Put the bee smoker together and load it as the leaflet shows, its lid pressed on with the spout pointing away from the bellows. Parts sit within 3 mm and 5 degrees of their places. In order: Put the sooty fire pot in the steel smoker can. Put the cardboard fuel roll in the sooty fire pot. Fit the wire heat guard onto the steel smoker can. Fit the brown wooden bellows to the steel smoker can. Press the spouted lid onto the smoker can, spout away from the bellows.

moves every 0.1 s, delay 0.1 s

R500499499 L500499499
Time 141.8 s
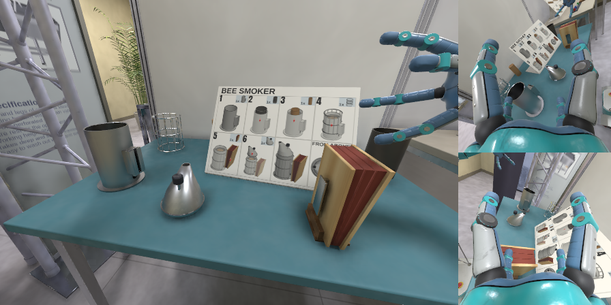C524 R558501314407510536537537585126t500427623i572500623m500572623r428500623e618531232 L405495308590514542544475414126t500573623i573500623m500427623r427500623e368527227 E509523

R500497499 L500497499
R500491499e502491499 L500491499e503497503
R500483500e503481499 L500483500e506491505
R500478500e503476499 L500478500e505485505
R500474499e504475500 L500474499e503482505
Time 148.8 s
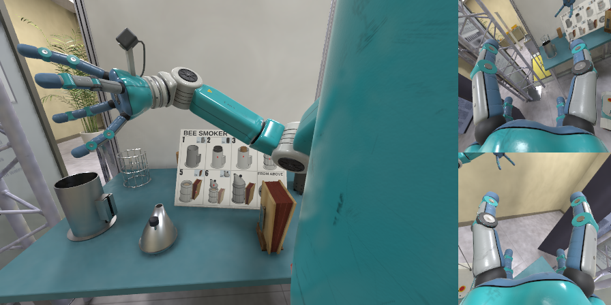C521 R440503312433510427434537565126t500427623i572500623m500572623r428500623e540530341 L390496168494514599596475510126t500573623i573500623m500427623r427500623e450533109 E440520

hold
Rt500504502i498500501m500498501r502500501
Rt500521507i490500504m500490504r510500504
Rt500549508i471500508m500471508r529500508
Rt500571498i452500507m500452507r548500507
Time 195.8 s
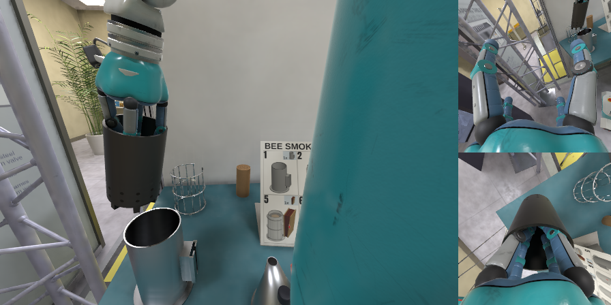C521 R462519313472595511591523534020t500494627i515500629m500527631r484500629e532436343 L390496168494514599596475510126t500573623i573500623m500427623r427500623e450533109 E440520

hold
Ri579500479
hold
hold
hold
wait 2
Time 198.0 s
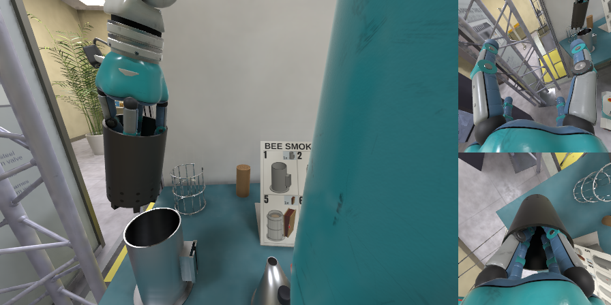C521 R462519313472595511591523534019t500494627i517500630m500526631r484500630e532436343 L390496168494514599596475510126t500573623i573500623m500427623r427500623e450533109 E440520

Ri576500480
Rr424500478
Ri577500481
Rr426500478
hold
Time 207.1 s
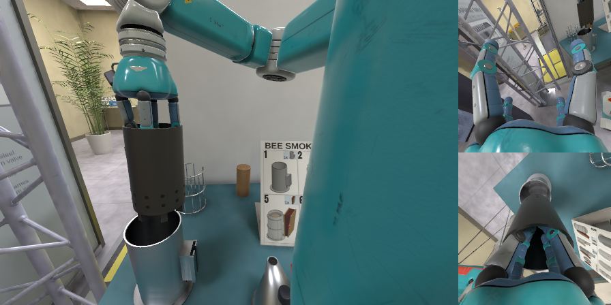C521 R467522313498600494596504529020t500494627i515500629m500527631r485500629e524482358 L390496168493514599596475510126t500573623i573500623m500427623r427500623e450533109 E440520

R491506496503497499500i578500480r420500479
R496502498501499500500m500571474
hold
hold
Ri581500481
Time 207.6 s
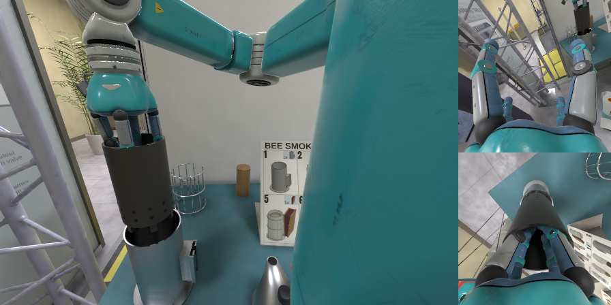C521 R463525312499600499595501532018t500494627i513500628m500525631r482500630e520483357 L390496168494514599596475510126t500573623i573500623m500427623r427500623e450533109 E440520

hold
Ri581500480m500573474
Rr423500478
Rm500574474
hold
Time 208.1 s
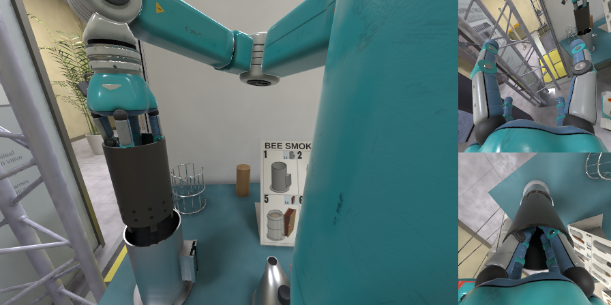C521 R463525312499600499595501532018t500494627i514500629m500525631r482500630e520483357 L390496168494514599596475510126t500573623i573500623m500427623r427500623e450533109 E440520

Rr424500479
hold
Rm500570473
Rm500569473
hold
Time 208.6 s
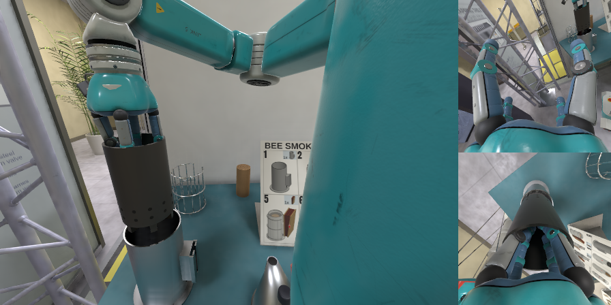C521 R463525312499600499595501532021t500494627i514500629m500528632r482500630e520483357 L390496168494514599596475510126t500573623i573500623m500427623r427500623e450533109 E440520

Ri581500479m500570474r424500479
hold
hold
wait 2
Ri582500479r421500480
Rr420500480
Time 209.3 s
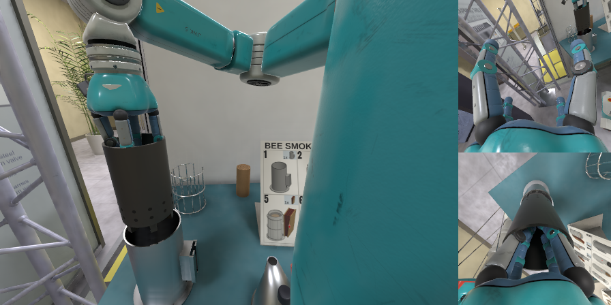C521 R463525312499600499595501532019t500494627i515500629m500526631r485500629e520483357 L390496168494514599596475510126t500573623i573500623m500427623r427500623e450533109 E440520

hold
Rm500573474r421500479
Ri577500478
hold
Ri576500478r424500478
Ri577500479r424500478
Ri577500480m500569474r425500479
hold
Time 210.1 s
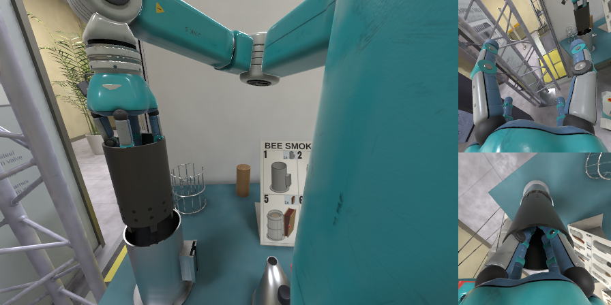C521 R463525312499600499595501532020t500494627i514500629m500527631r484500629e520483357 L390496168494514599596475510126t500573623i573500623m500427623r427500623e450533109 E440520

hold
Rr422500480
hold
Ri580500481
Ri580500480r423500479
Ri580500480
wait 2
Ri581500480
Rm500572474r421500479
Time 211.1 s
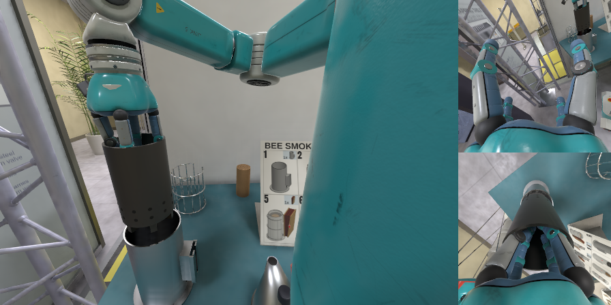C521 R463525312499600499595501532018t500494627i515500629m500526631r485500629e520483357 L390496168494514599596475510126t500573623i573500623m500427623r427500623e450533109 E440520

Rm500573474
Rr420500479
hold
Rr419500479
Ri578500479
hold
Rr425500477
Rr426500477
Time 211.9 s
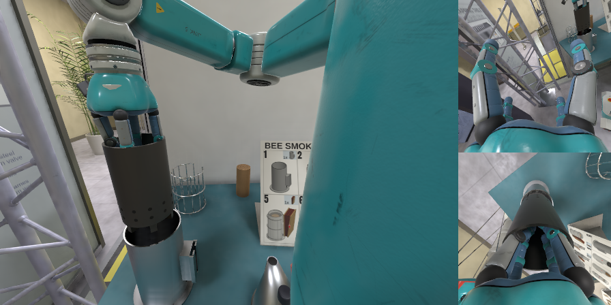C521 R463525312499600499595501532020t500494627i515500629m500527631r480500631e520483357 L390496168494514599596475510126t500573623i573500623m500427623r427500623e450533109 E440520

Ri579500480r427500478
hold
Rm500571474
hold
Ri580500480
hold
Ri581500480
Rm500571474
hold
R501502500i579500479
R501507501
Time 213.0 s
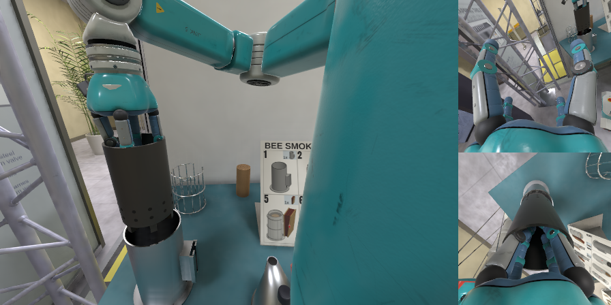C521 R463525312499600499595501532019t500494627i517500630m500526631r483500629e520483357 L390496168494514599596475510126t500573623i573500623m500427623r427500623e450533109 E440520

R501515500i578500479
R501521500i578500479
R501526500
R501529500
R501531499i580500480r422500479
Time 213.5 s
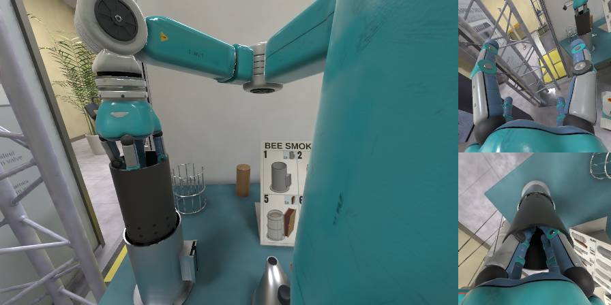C521 R463537312499600499595501532019t500494627i514500629m500526631r483500629e522490356 L390496168494514599596475510126t500573623i573500623m500427623r427500623e450533109 E440520

R500530499
R500530500
R501530500i581500480
R501528500
R501525499501499500500i581500480
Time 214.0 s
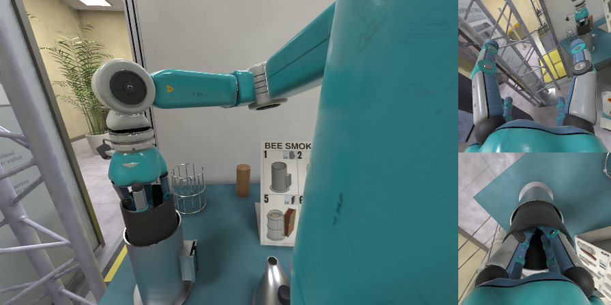C521 R463555312499600499595501532019t500494627i514500629m500526631r483500630e523499354 L390496168494514599596475510126t500573623i573500623m500427623r427500623e450533109 E440520

R501518499i581500479
R501511500500500500500
R500504500
hold
hold
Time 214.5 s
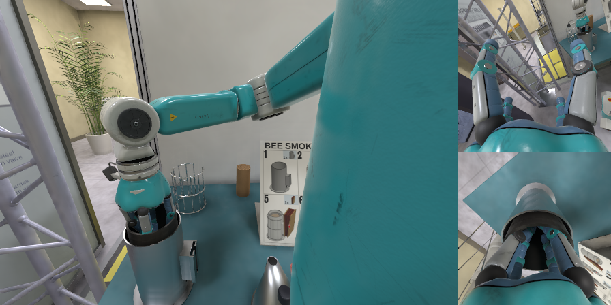C521 R463563312499600499595501533019t500494627i515500629m500526631r483500630e523503353 L390496168494514599596475510126t500573623i573500623m500427623r427500623e450533109 E440520

Rm500573474
hold
Ri581500479
Rm500570473
Rm500569473
Rm500569474
hold
Rm500571474
Ri579500479m500569474
Ri578500479
Rm500571475
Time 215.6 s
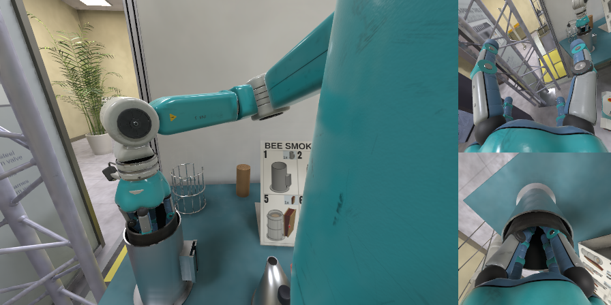C521 R463562312499600499595501533017t500494627i516500629m500524630r483500630e523502353 L390496168494514599596475510126t500573623i573500623m500427623r427500623e450533109 E440520

hold
Ri578500480
Rm500573475
Ri579500480
Rm500572474
Ri578500480
Rm500570474
hold
hold
Rr422500478
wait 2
Rr420500479
Ri579500480
Rm500572474
Rr421500478
Ri580500480
Rr424500477
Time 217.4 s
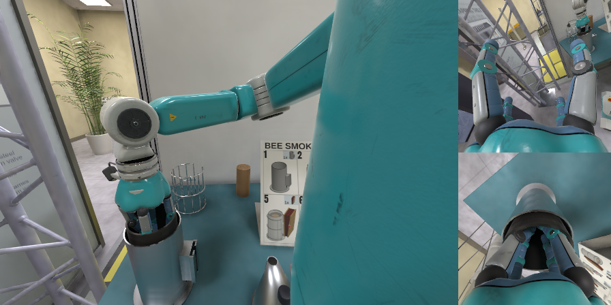C521 R463562312499600499595501533019t500494627i514500629m500526631r478500631e523502353 L390496168494514599596475510126t500573623i573500623m500427623r427500623e450533109 E440520

Ri581500480r427500477
hold
Rr425500479
Ri581500479
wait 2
Rr422500480
hold
Rm500573474r421500480
Rr421500479
Ri581500479
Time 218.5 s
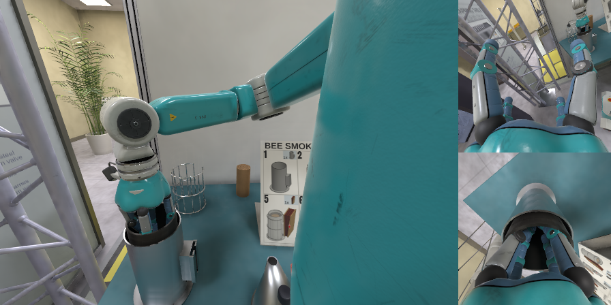C521 R463562312499600499595501533022t500494627i515500629m500529632r482500630e523502353 L390496168494514599596475510126t500573623i573500623m500427623r427500623e450533109 E440520

Rm500569473
hold
Rm500567474r423500479
hold
Ri578500478m500570475
R501501500i578500479r424500479
R501505500i577500479
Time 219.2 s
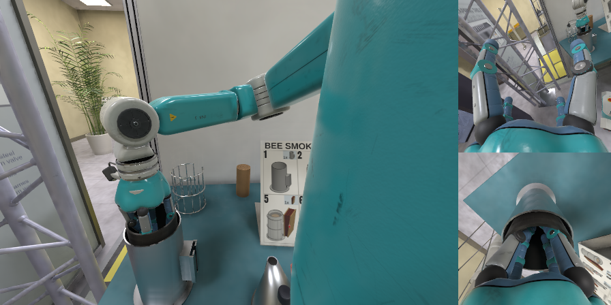C521 R463563312499600499595501532018t500494627i516500629m500525631r482500630e523503353 L390496168494514599596475510126t500573623i573500623m500427623r427500623e450533109 E440520

R501509499
R500512499m500572475r424500479
R500512500
R501510500
R501508500m500573475
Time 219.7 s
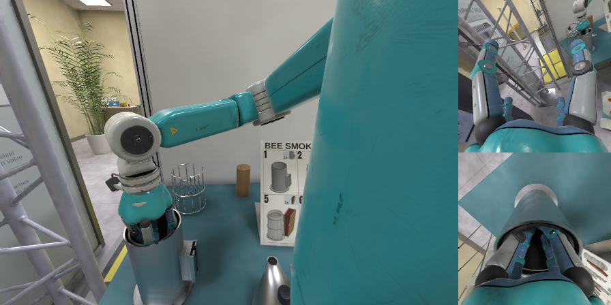C521 R463569312499600499595501532018t500494627i513500628m500525631r485500629e524506352 L390496168494514599596475510126t500573623i573500623m500427623r427500623e450533109 E440520

R501506499i581500480
R500503499i582500480m500572474r421500480
hold
Ri583500480m500569474
Rr421500479
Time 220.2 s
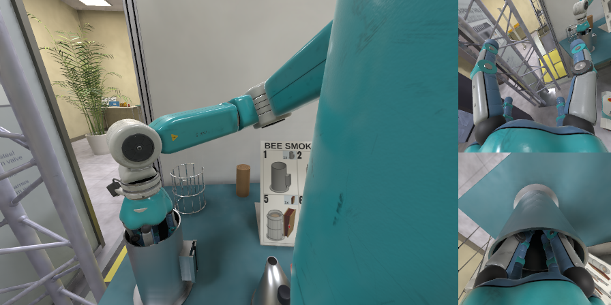C521 R463571312499600499595501533018t500494627i516500629m500526631r483500630e523507352 L390496168494514599596475510126t500573623i573500623m500427623r427500623e450533109 E440520

Ri580500478
hold
Ri576500478r424500478
Rr425500478
hold
Rt500446502i551500497m500542494r452500496
Rt500460505i537500501m500529499r466500500
Rt500488504i522500503m500507501r486500502
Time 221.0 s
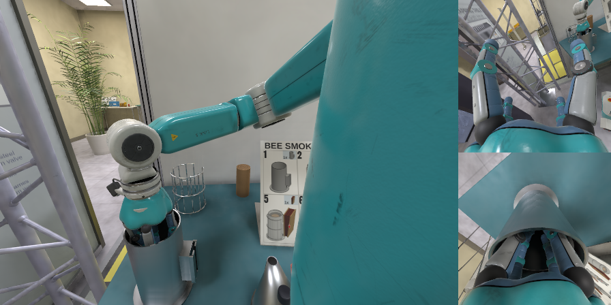C521 R463571312499600499595501533021t500492628i516500629m500526631r482500630e523507352 L390496168494514599596475510126t500573623i573500623m500427623r427500623e450533109 E440520

R501501500t500519493i506500502m500498500r498500501
Rt500538481i500500501m500495500r501500500
Rt500535482
Rt500519488m500493499r502500500
Rt500506495m500496499r501500500
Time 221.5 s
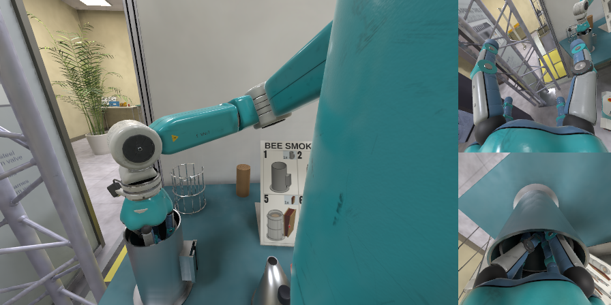C521 R463572312500600499595501533000t500517616i520500631m500524632r482500630e524507352 L390496168494514599596475510126t500573623i573500623m500427623r427500623e450533109 E440520

Rt500505496m500496499
R500496500m500495499
R500492500m500496499
R500487500m500496499
R501482500
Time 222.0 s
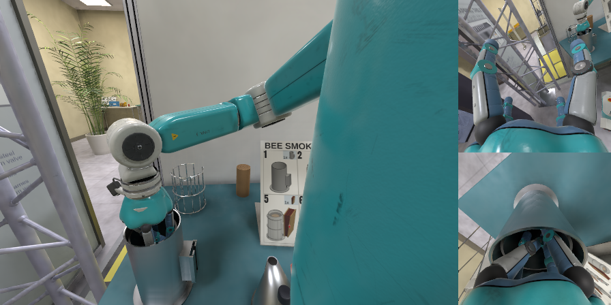C521 R463570312499600499595501532000t500518615i518500631m500523631r483500630e524506352 L390496168494514599596475510126t500573623i573500623m500427623r427500623e450533109 E440520

R501475499m500498500
R500465500
R500459500
R500461499m500496499
R500469500
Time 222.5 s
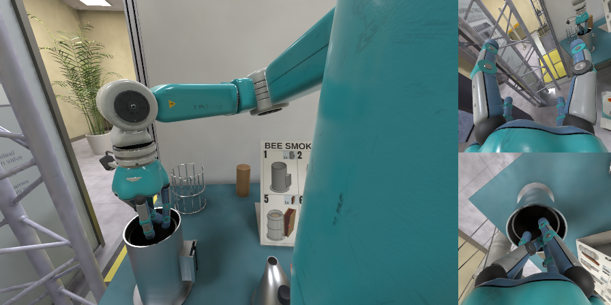C521 R463553312499600499595501533000t500518615i518500631m500525632r483500630e522497355 L390496168494514599596475510126t500573623i573500623m500427623r427500623e450533109 E440520

R501479500m500495499
R501488500m500494499
Rm500494499
hold
Rt500503497
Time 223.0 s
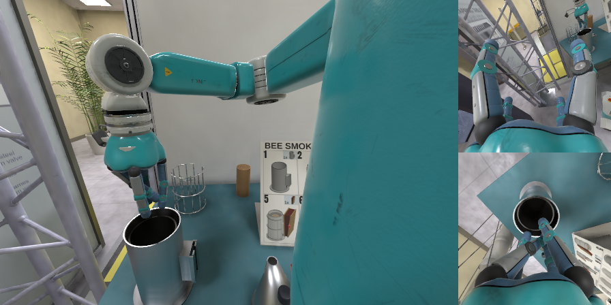C521 R463545312499600499595501533000t500518615i518500631m500524631r483500630e522494356 L390496168494514599596475510126t500573623i573500623m500427623r427500623e450533109 E440520

hold
R500501499m500495499
R499507499
R499516499
R499525500
R500530500
R500531499
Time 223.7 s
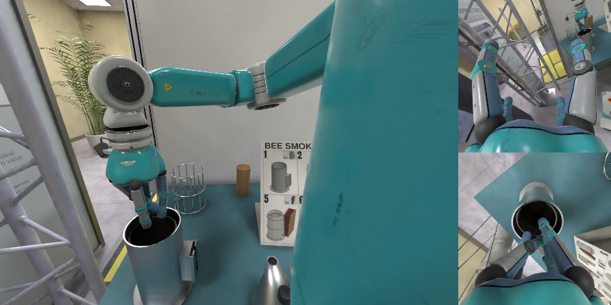C521 R463554312500600499595501532000t500518615i518500631m500523631r483500630e522499354 L390496168494514599596475510126t500573623i573500623m500427623r427500623e450533109 E440520

R501531499
R501529499
R501524500
R501517500
R500509500m500496499
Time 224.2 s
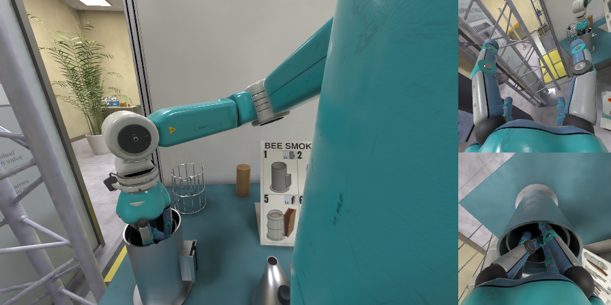C521 R463570312500600499595501533000t500518615i518500631m500523631r483500630e523507352 L390496168494514599596475510126t500573623i573500623m500427623r427500623e450533109 E440520

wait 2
Rm500496499
hold
Rt500502498i505500501m500501500r497500501
Rt500482510i517500501m500514500r485500501
Rt500455518i536500499m500532499r465500500
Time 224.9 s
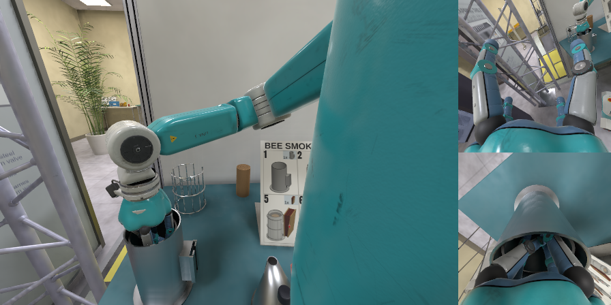C521 R463572312499600499595501532000t500516616i522500632m500525631r479500631e523507351 L390496168494514599596475510126t500573623i573500623m500427623r427500623e450533109 E440520

Rt500429515i547500494m500544494r453500494
Rt500426501i545500493m500546491r449500492
Rt500442495i544500493m500543491r450500492
Rt500444492i547500491m500550489r446500491
Rt500435489i554500486m500561485r437500485
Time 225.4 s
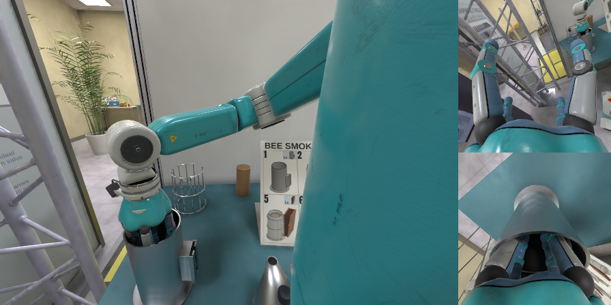C521 R463571312499600499595501532023t500488629i525500632m500524631r478500631e523507351 L390496168494514599596475510126t500573623i573500623m500427623r427500623e450533109 E440520

Rt500427487i561500481m500568479r429500479
Rt500426488i561500481m500574475r426500475
Ri572500485r425500476
Rt500423489i578500488
Rt500421489i581500488
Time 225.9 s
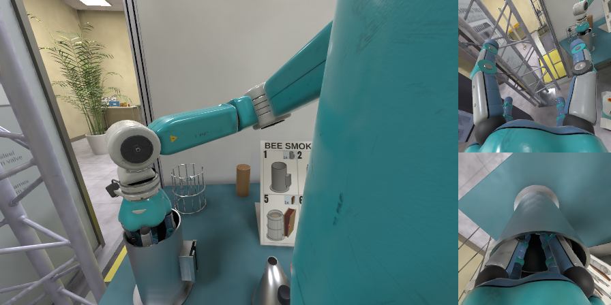C521 R463571312499600499595501532016t500494627i504500624m500523631r480500630e523507351 L390496168494514599596475510126t500573623i573500623m500427623r427500623e450533109 E440520

Ri583500488
Rt500420489i585500488m500575475r424500476
Ri586500487
Ri586500486
Rt500426486i586500485
Rt500428486i587500485
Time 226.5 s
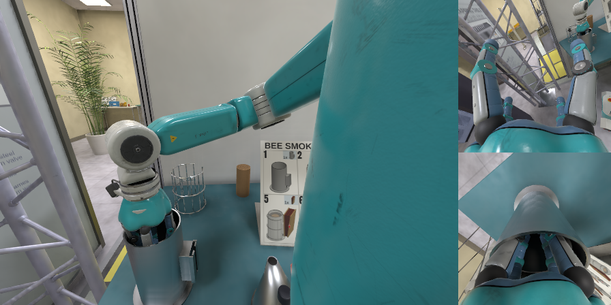C521 R463571312499600499595501532023t500486630i506500626m500523631r479500630e523507351 L390496168494514599596475510126t500573623i573500623m500427623r427500623e450533109 E440520

Ri587500484
R501494500t500421488i586500483
R501489500t500420487
R501482500t500419486
R502477500501500500500t500420485
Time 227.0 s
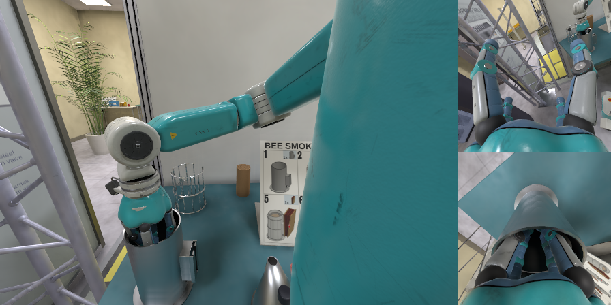C521 R463569312499600499595501532017t500492627i510500628m500523631r479500630e523505352 L390496168494514599596475510126t500573623i573500623m500427623r427500623e450533109 E440520

R502470500t500416486
R501464499t500414485
R500459500t500414483
R500456500
R500454500e496475505
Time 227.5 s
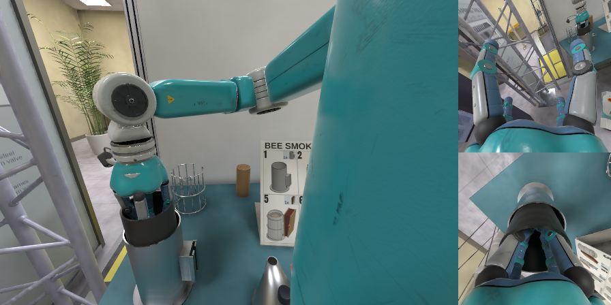C521 R463550312499600500595501533018t500492627i510500628m500523631r479500630e522495355 L390496168494514599596475510126t500573623i573500623m500427623r427500623e450533109 E440520

R500455499e495474504
R501460500500501500500
R501467500
R500476499
R500485500
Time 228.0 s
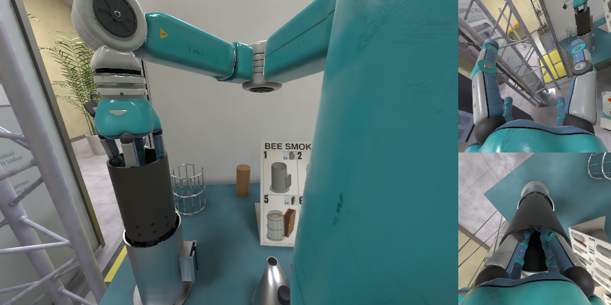C521 R463530312499600500595501532018t500492627i510500628m500523631r479500630e520485357 L390496168494514599596475510126t500573623i573500623m500427623r427500623e450533109 E440520

R500493500
hold
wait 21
Rm500574475
hold
hold
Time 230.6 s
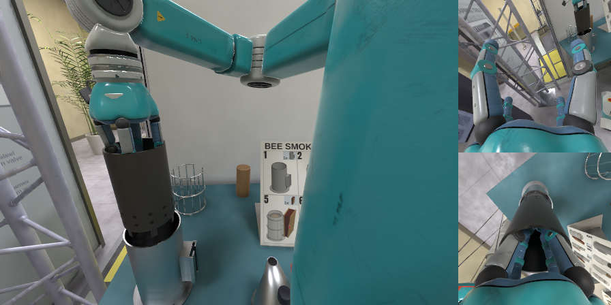C521 R463528312499600500595501532018t500492627i510500628m500523631r479500630e520484357 L390496168494514599596475510126t500573623i573500623m500427623r427500623e450533109 E440520

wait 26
Rr424500475
R501500500
R501504501
R501511502500499501500
R501520501r422500476
R501528500
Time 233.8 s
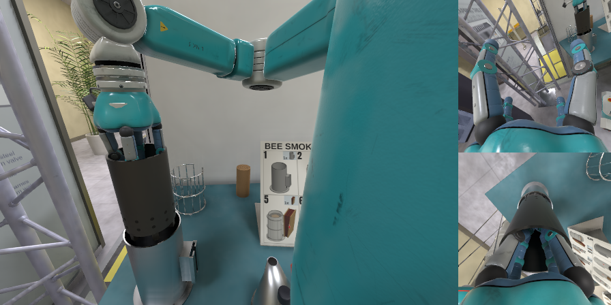C521 R464533313498600500595501533018t500492627i510500628m500523631r480500630e521487357 L390496168494514599596475510126t500573623i573500623m500427623r427500623e450533109 E440520

R500533500r422500475
R500535500r423500475
R501535499r423500474
R501534499
R501533500r424500474
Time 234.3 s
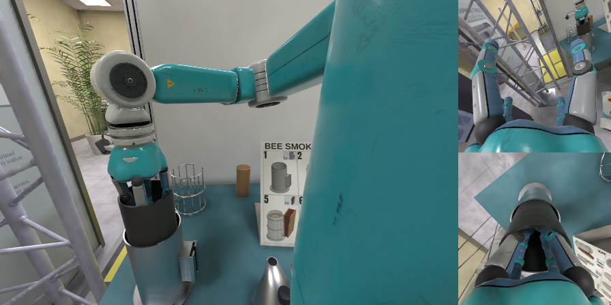C521 R463553313498600500595501533018t500492627i510500628m500523631r478500631e523498355 L390496168494514599596475510126t500573623i573500623m500427623r427500623e450533109 E440520

R501529500
R501520500
R501511500r425500475
R500503499
Rm500575474
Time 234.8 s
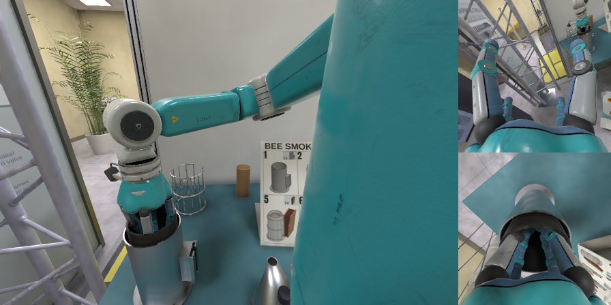C521 R463564313498600500595502533018t500492627i510500628m500523631r478500631e524503353 L390496168494514599596475510126t500573623i573500623m500427623r427500623e450533109 E440520

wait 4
Rm500576474
hold
Rm500577474r425500476
hold
R501499500
hold
hold
hold
Rm500573474r426500476
Ri584500481
Rm500572474
hold
hold
Rm500573475
Rr423500477
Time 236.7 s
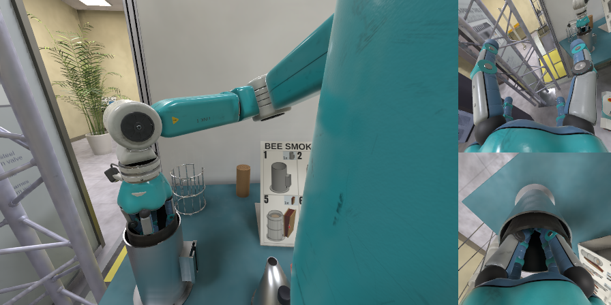C521 R463564313498600500595502532015t500492627i509500627m500520630r479500630e524503353 L390496168494514599596475510126t500573623i573500623m500427623r427500623e450533109 E440520

Rr423500476
Ri586500481m500576475r422500476
Rm500577475
Rm500578475
Rr424500475
Rm500578474
hold
Ri586500480
hold
Ri587500480
hold
hold
Rr425500475
hold
Rr424500476
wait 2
Ri585500480r423500475
Ri584500480
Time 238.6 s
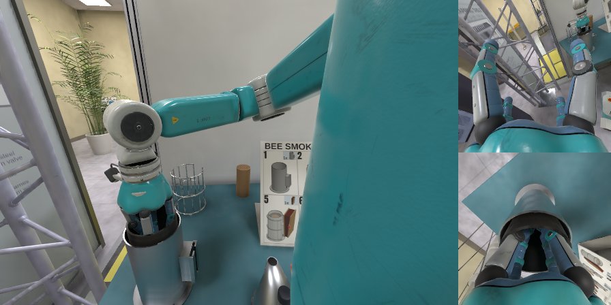C521 R463564313498600500595502532018t500492627i511500628m500524631r477500631e524503353 L390496168494514599596475510126t500573623i573500623m500427623r427500623e450533109 E440520

Rr425500475
hold
Rm500575474
Ri584500481
Rr426500476
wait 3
R500502499m500573474
R500506499
R501510499
R501512500r424500476
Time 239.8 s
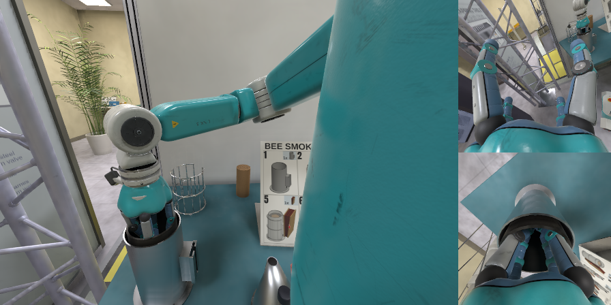C521 R463567313498600500595501532017t500492627i510500628m500523630r479500630e524505353 L390496168494514599596475510126t500573623i573500623m500427623r427500623e450533109 E440520

R501511500500500500500
R501509500
R500507500
R500505499r423500476
R500502499
